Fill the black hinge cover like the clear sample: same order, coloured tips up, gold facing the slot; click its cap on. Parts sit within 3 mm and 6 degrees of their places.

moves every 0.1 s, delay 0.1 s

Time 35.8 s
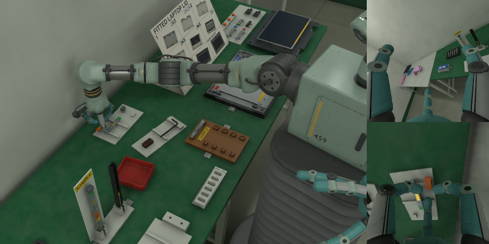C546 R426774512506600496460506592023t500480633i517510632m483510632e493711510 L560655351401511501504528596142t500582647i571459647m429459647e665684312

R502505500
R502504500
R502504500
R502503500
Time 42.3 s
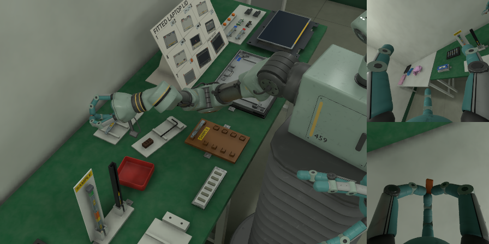C546 R432721467405531503472419449008t500488632i513508632m493504632e519745507 L560655351401511501504528596142t500582647i571459647m429459647e665684312

R518476434518513509500
R523479434519516507500t500503497i497497498
R526481435519519505500t500504497m502499498
R530485441518521503500i496497498
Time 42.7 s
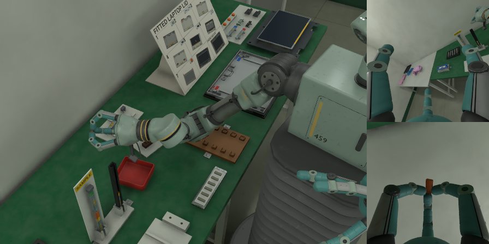C546 R438713444405517525470429436008t500488632i513508632m493504632e512750473 L560655351401511501504528596142t500582647i571459647m429459647e665684312

R531489449517522501500
R529493461514520499500i497497498m501499499
R524496472511517498500t500503498i498497499m501500500e508494449
R517499483508512499500
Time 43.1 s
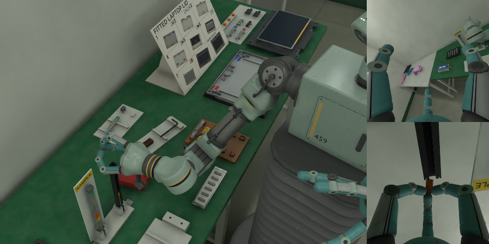C546 R449709427415509552454442433008t500488632i513508632m493504632e515749447 L560655351401511501504528596142t500582647i571459647m429459647e665684312

R511501491505508499500
R506503497m501500500
R502503500
R501503501
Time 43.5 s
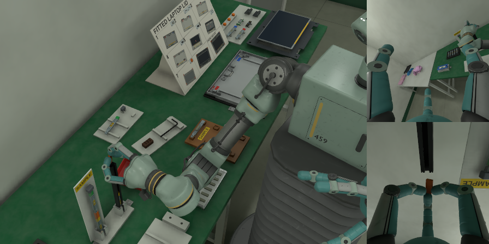C546 R453710423420506560447446435008t500488633i513508632m493504632e516749442 L561655351401511501504528596142t500582647i571459647m429459647e665684312

R500502501500500500500
hold
hold
hold
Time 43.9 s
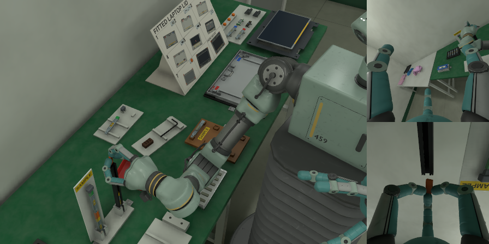C546 R453711423420506560447446435008t500488633i513508632m493504632e517749442 L561655351401511501504528596142t500582647i571459647m429459647e665684312

hold
hold
R500499502
R499500502
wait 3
